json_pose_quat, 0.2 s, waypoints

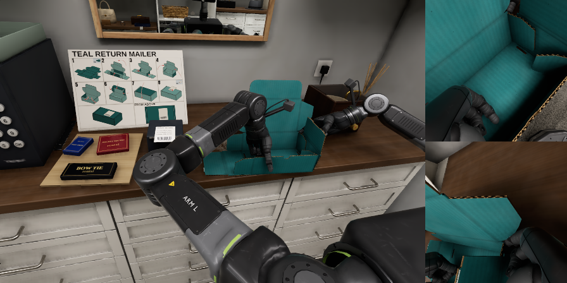R 522 -125 86, -36 87 -33, 81 12 -57, 70, tips 17 -7 123, 15 112 121, 6 44 74, -10 40 66, -21 39 59. L 461 34 27, -55 -16 -82, -78 44 45, 43, tips 17 -1 124, 16 -74 124, 6 -44 73, -10 -41 65, -21 -39 58. Base. Camera -15 356 485, 79 -21 -58, -22 -97 6
{"right": {"position": [0.522, -0.125, 0.086], "rotation": [0.559, -0.645, -0.498, -0.150], "gripper": 0.070, "thumb": [0.017, -0.007, 0.123], "index": [0.015, 0.112, 0.121], "middle": [0.006, 0.044, 0.074], "ring": [-0.010, 0.040, 0.066], "little": [-0.021, 0.039, 0.059]}, "left": {"position": [0.461, 0.034, 0.027], "rotation": [0.289, 0.523, -0.797, -0.091], "gripper": 0.043, "thumb": [0.017, -0.001, 0.124], "index": [0.016, -0.074, 0.124], "middle": [0.006, -0.044, 0.073], "ring": [-0.010, -0.041, 0.065], "little": [-0.021, -0.039, 0.058]}, "base": [0.000, 0.000, 0.000]}

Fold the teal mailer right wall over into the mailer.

{"right": {"position": [0.512, -0.117, 0.085], "rotation": [0.543, -0.670, -0.481, -0.158], "gripper": 0.058, "thumb": [0.017, -0.001, 0.125], "index": [0.016, 0.100, 0.126], "little": [-0.021, 0.039, 0.060]}, "left": {"position": [0.459, 0.034, 0.018], "rotation": [0.294, 0.520, -0.796, -0.098], "gripper": 0.048, "thumb": [0.015, -0.005, 0.125], "index": [0.015, -0.090, 0.125]}}
